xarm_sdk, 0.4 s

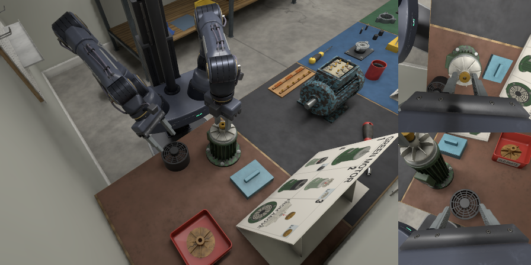R 436 -173 116, 42 31 -85, 59 -81 0, 70. L 510 17 171, 0 0 -100, 94 35 0, 35. Base. Camera 976 -234 795, -59 21 -78, 43 90 -9
right.set_servo_cartesian([435.7, -172.8, 115.7, -179.7, -31.4, 36.0])
right.set_gripper_position(541)
left.set_servo_cartesian([510.2, 16.9, 170.6, -180.0, -0.1, 110.6])
left.set_gripper_position(267)
base.move(0.0, 0.0, 0.0)

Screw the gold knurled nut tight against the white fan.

right.set_servo_cartesian([435.7, -172.9, 115.4, -179.7, -31.4, 35.9])
left.set_servo_cartesian([509.8, 16.8, 170.0, -180.0, -0.2, 131.4])
left.set_gripper_position(0)
